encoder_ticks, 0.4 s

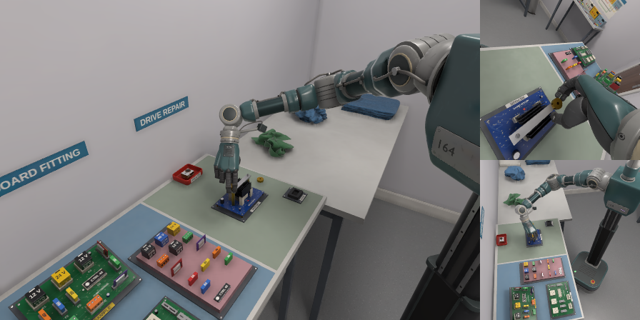R joints -9 63 0 77 103 -74 -93, 376 -451 101, 0 -1 -100, 31 95 -1, 32, tips 15 23 124, 24 70 125, 7 70 125, -10 40 66, -21 39 60. Torso joints 890. Base. Camera 542 304 681, -21 -82 -53, -97 24 1
1951,2769,2045,2929,3223,1205,984,32,15,23,124,24,70,125,7,70,125,-10,40,66,-21,39,60,890,0,0,2048

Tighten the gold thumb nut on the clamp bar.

2202,2732,1855,2813,3122,943,659,32,15,23,124,24,70,125,6,70,125,-10,40,66,-21,39,60,890,0,0,2048
